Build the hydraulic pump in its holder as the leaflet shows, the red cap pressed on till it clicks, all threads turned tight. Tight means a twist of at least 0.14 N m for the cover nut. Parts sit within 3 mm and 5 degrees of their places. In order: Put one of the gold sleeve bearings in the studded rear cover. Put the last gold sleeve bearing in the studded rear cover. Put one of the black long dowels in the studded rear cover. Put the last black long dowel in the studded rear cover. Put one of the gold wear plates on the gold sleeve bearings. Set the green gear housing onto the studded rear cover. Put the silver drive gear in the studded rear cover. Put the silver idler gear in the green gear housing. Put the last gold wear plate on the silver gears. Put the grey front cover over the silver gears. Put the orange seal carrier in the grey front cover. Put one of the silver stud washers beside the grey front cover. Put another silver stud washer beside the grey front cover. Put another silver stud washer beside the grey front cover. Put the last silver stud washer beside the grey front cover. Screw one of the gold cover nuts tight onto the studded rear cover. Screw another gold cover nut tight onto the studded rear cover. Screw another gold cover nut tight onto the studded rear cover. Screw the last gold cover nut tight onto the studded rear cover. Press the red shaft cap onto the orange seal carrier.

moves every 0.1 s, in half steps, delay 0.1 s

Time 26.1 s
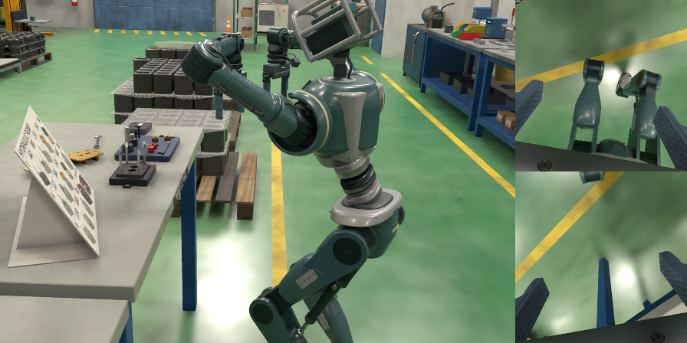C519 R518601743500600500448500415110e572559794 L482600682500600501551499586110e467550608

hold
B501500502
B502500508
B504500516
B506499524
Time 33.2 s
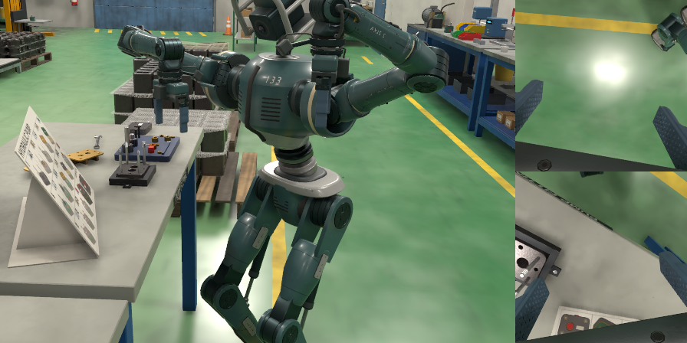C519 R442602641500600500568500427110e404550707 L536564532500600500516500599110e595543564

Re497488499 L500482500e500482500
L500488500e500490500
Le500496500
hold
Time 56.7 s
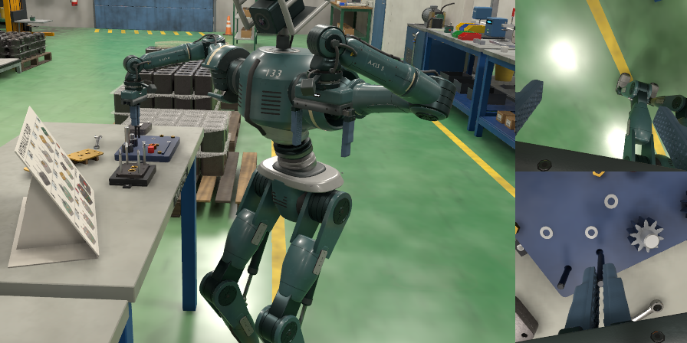C519 R392628756500600500471500404006e462562780 L536581531501600500423501564110e598558558

R508432444
R513454417
R517472397
R518484383
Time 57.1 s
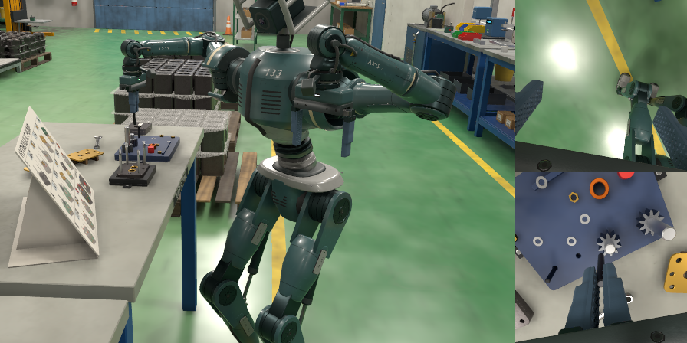C519 R394614741500600500471500404006e460561780 L536581531501600500423501564110e598558558

R519490379e431514478
R518492377500498500500e417522470
R518492377
R518492377
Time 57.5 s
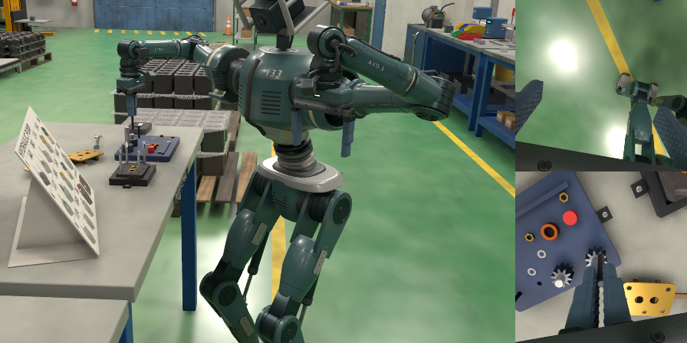C519 R398612714500600501472500404006e446563775 L536581531501600500423501564110e598558558

R518492377
R518490377
R519492379500500500500
R516498384
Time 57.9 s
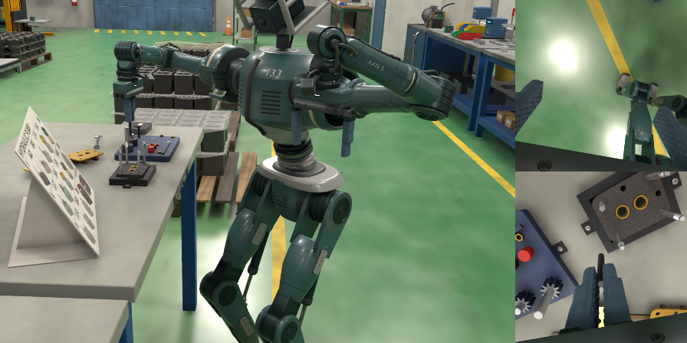C519 R402610687500600500472500404006e423570761 L536581531501600500423501564110e598558558

R515506393
R512522415e455522420
R510540439e474516445
R506554464
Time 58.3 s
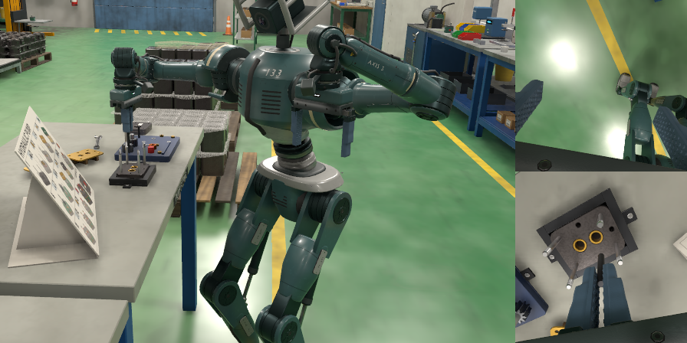C519 R405613666500600500472500404006e408577740 L536581531501600500423501564110e598558558

R502562482
R500558494
R500548500
R500532500
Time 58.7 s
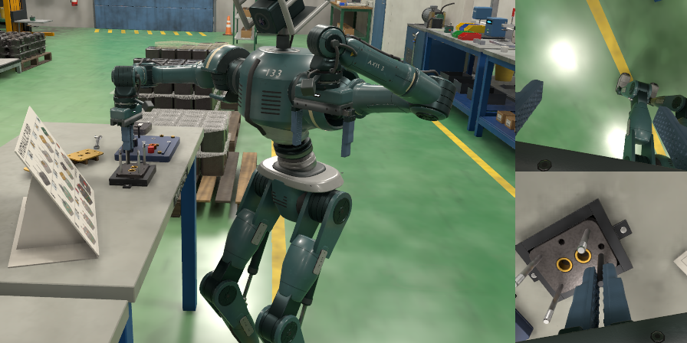C519 R406626662500600500472500404006e407581736 L536581531501600500423501564110e598558558

R500518500
R500508500
hold
hold
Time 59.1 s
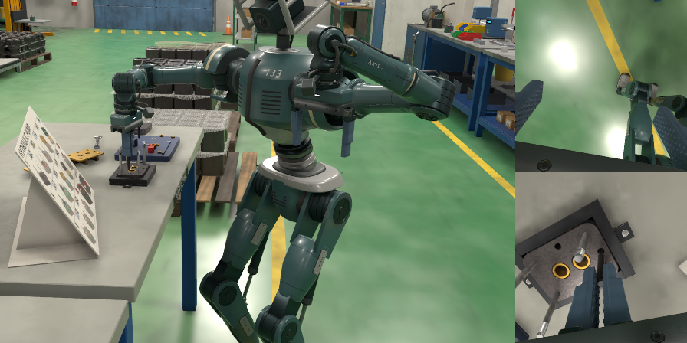C519 R406630662500600500472500404006e407582737 L536581531501600500423501564110e598558558

R500502500
R500506500
R502512499499500498500
R502518499
R500522500
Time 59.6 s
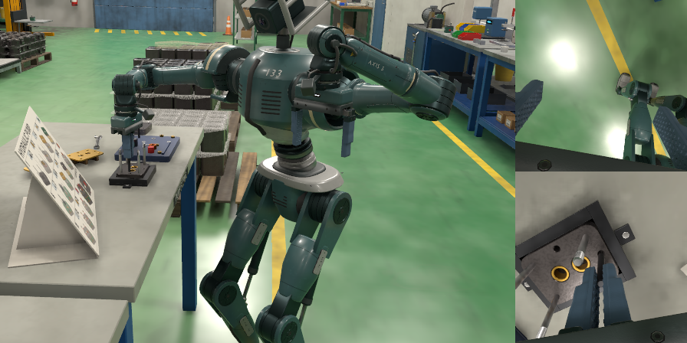C519 R406632662501600500472500404006e407583737 L536581531501600500423501564110e598558558

R500524500
R500522500
R500514500
R500506500
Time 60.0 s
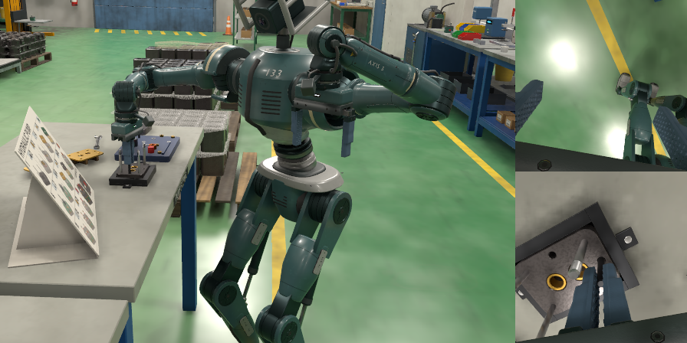C519 R406637662501600500472500404006e407584737 L536581531501600500423501564110e598558558

hold
hold
R500500500500500500511
hold
hold
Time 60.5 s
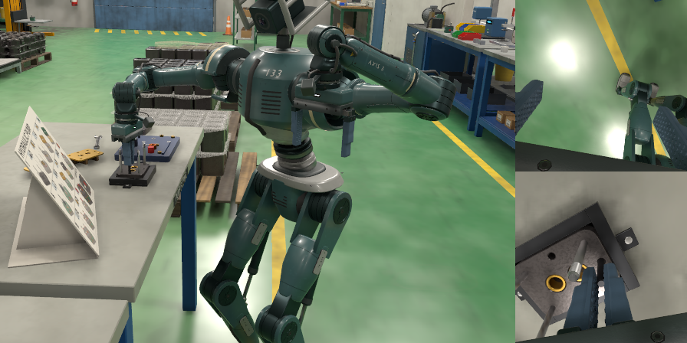C519 R406637662501600500472500404013e407584737 L536581531501600500423501564110e598558558

hold
hold
hold
hold
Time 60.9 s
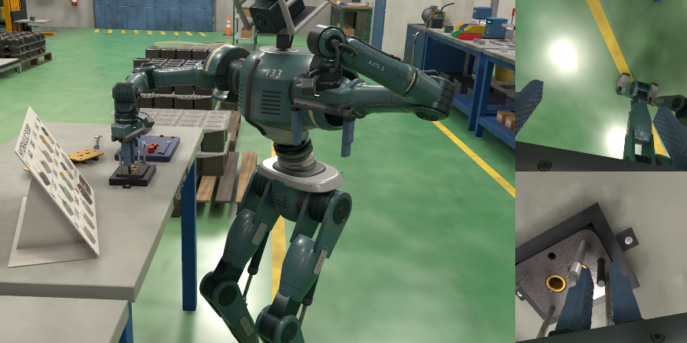C519 R406637662501600500472500404017e407584737 L536581531501600500423501564110e598558558

R500484500
R499464503
R497442516
R497432533500502500503
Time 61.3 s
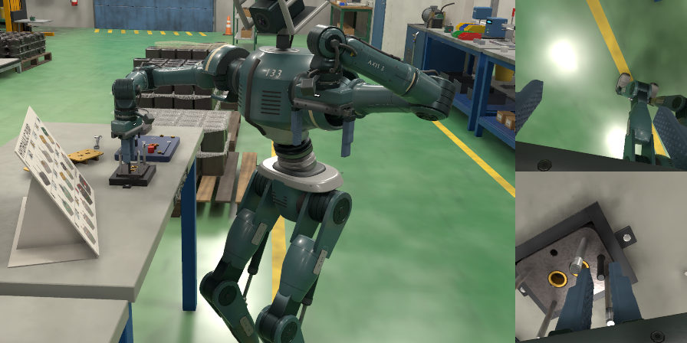C519 R406633662501600499472500404017e407583737 L536581531501600500423501564110e598558558

R494440555
R491456575500504500500
R488476598500506500500
R485492613500506500500
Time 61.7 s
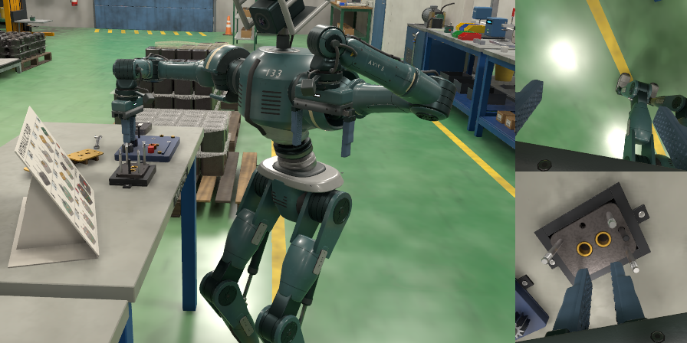C519 R405620673500600499470499405020e413576748 L536581531501600500423501564110e598558558

R484498622502506499500
R484500622502506499500e601450583
R483500620500506500500e602458566
R482500623500506500500e599464552
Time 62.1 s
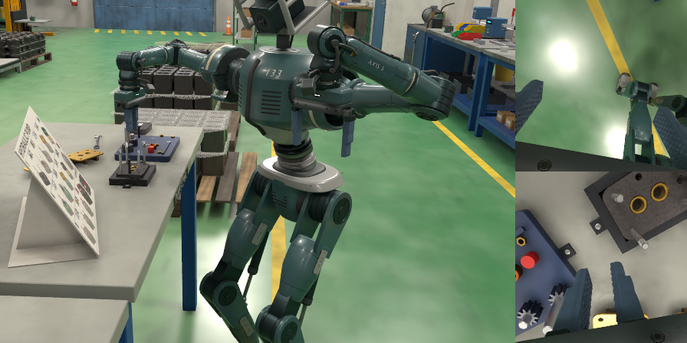C519 R402619696500600500467500406020e433565768 L536581531501600500423500564110e598558558

R483502625500506500500e592474540
R484502622500506500500
R483500620500506500500
R481500621
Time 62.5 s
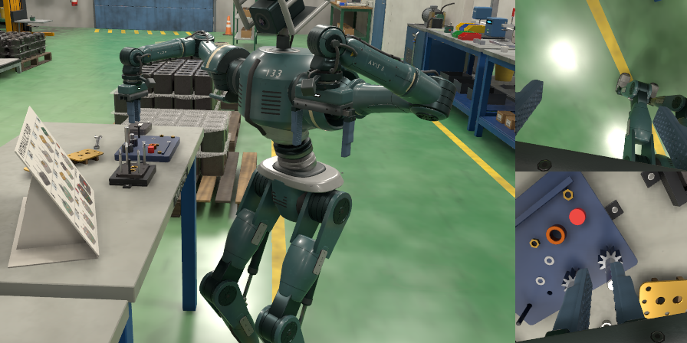C519 R397619727500600499462499408020e453559778 L536581531501600500423500564110e598558558

R481502621502504499500
R482504619502506499500e534500507
R486518605501506502500e525506506
R486532588501504502500e512510504
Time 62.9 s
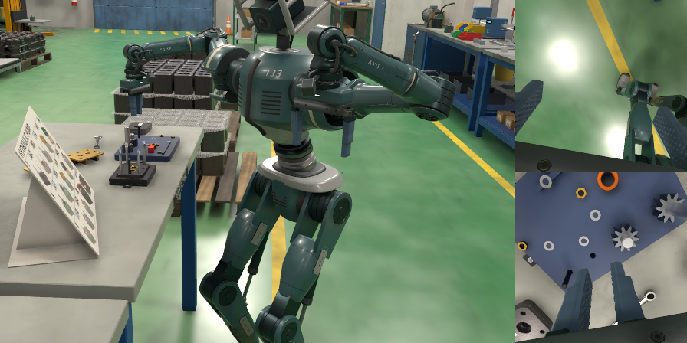C519 R394620754501600499458500409020e464557780 L536581531501600500423500564110e598558558

R489540565
R493542541502502499500
R497536520
R498526507
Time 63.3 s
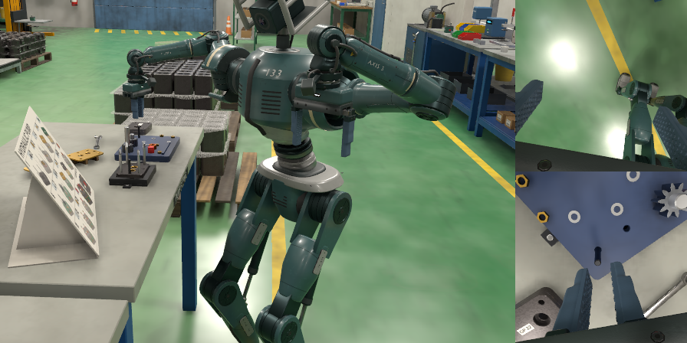C519 R392628769500600500456500410020e465559781 L536581531501600500423501564110e598558558

R498514501
hold
R500500500
hold
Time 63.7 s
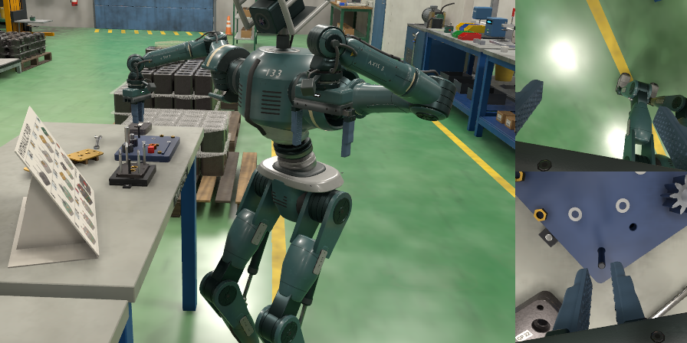C519 R392631770500600500456500410020e464560780 L536581531501600500423501564110e598558558

hold
R500506500
R501516497
R501526497
R501534497
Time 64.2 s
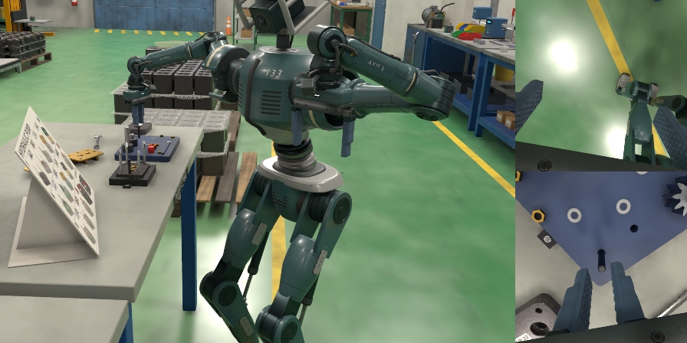C519 R392634770500600500456500410020e464560780 L536581531501600500423501564110e598558558

R501528497
R502518499
R502508499
R500504500
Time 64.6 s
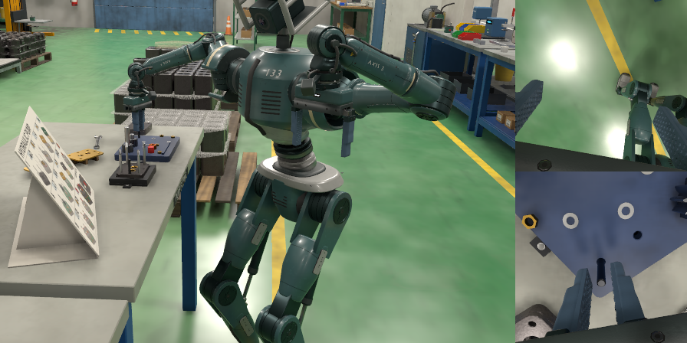C519 R392639770500600500456500410020e463560780 L536581531501600500423501564110e598558558

hold
R500500500500500500480
hold
hold
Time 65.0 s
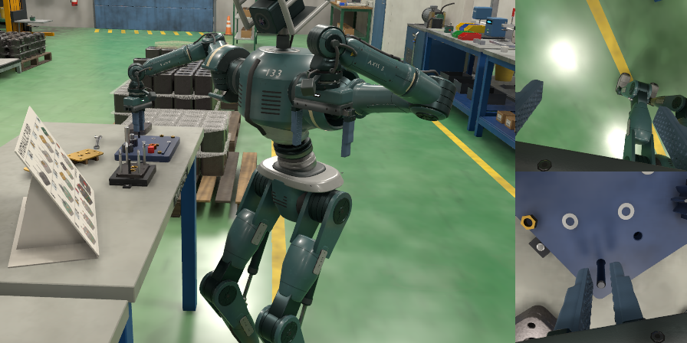C519 R392639769500600500456500410014e463561780 L536581531501600500423501564110e598558558

hold
hold
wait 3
R500482500
R499462498e509498501
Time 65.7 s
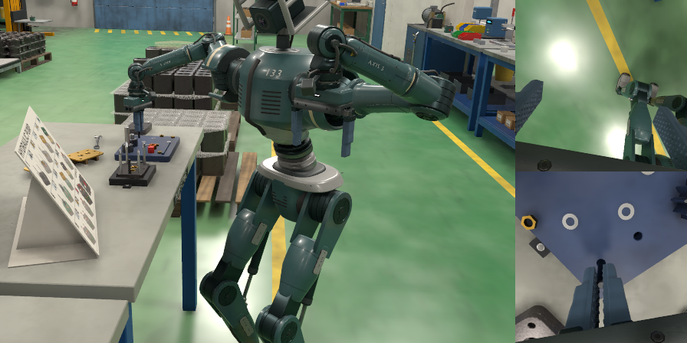C519 R392639769500600500456500410006e463561780 L536581531501600500423501564110e598558558

R502438487e513496502
R502422470
R503420448500502500500
R502430427
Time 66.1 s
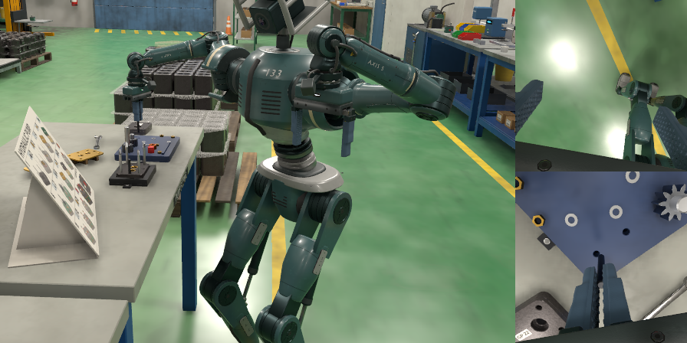C519 R392627766500600500456500410006e465559781 L536581531501600500423501564110e598558558

R503446408500502500500
R504458391
R504462386500502500500e452506489
R506464384e440512485
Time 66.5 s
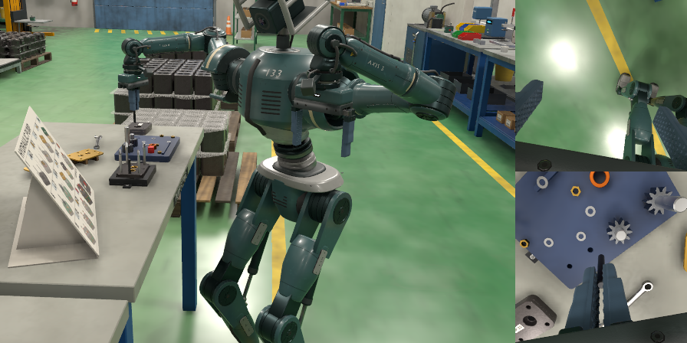C519 R393614746499600500454500411006e461556779 L536581531501600500423501564110e598558558

R510468384499504498500e435514483
R516472384e428516477
R522476388500502500500e426520471
R528480386500502500500e416532462
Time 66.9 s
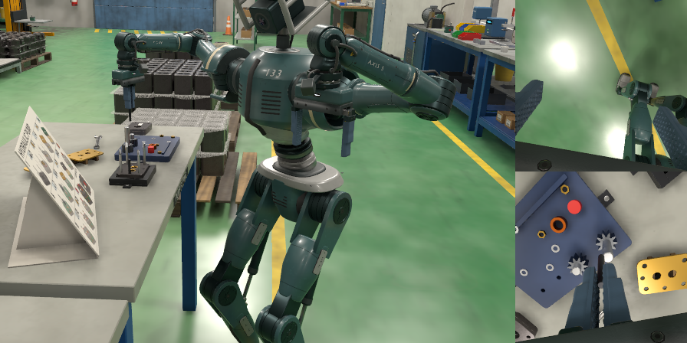C519 R395607721500600500452501412006e447559775 L536581531501600500423501564110e598558558

R537486389500504500500
R544492389
R549498394498504501500
R550506400
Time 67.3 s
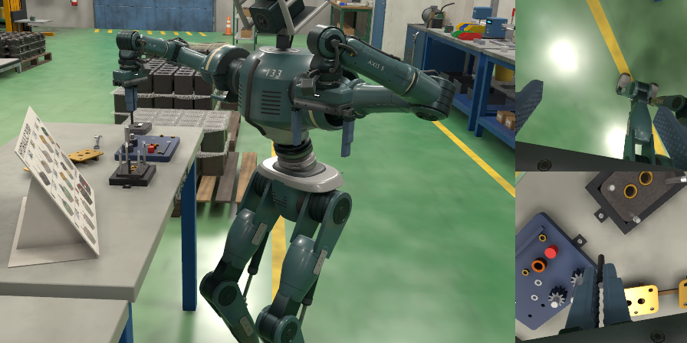C519 R403603696500600501451500413006e427567764 L536581531501600500423501564110e598558558

R544518414500504500500
R536534432
R525552455
R514564474
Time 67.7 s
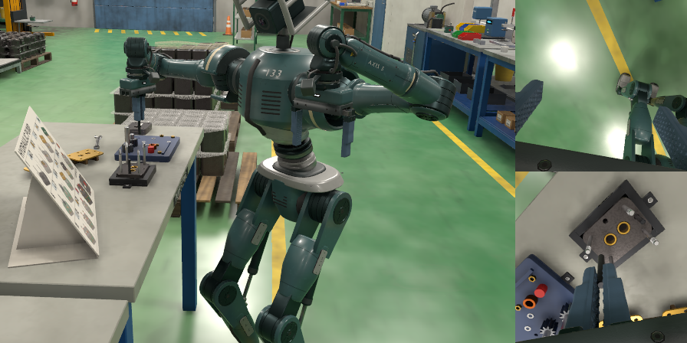C519 R412607677500600501449500414006e412577748 L536581531501600500423501564110e598558558

R507570489
R503570497
R500558500
R498546501
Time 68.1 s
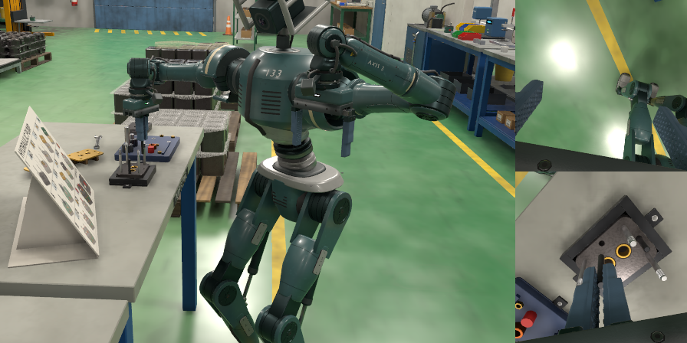C519 R415622673500600500448500414006e412580747 L536581531501600500423501564110e598558558

R498530501
R500518500
hold
R500502500
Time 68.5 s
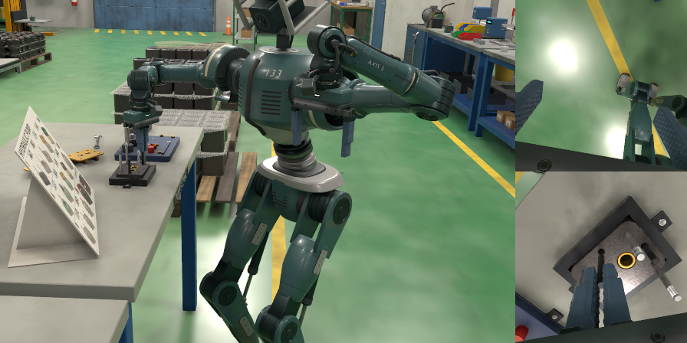C519 R414630673500600500448500414006e413581748 L536581531501600500423501564110e598558558

hold
hold
R500502500499502498500
R500506500497502499500
R500512500497500499500
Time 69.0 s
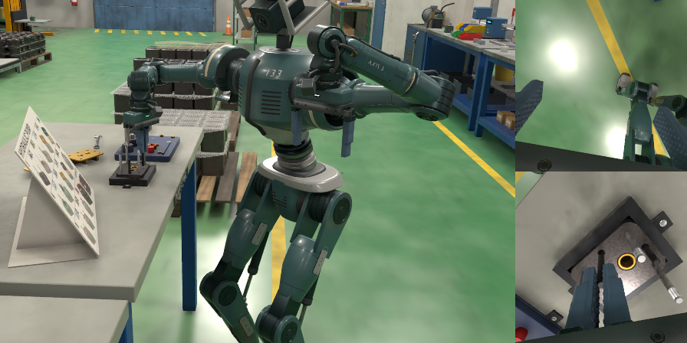C519 R414630673500600500448500415006e413581748 L536581531501600500423501564110e598558558

R502516499
R500522500
R500524500
R499520498
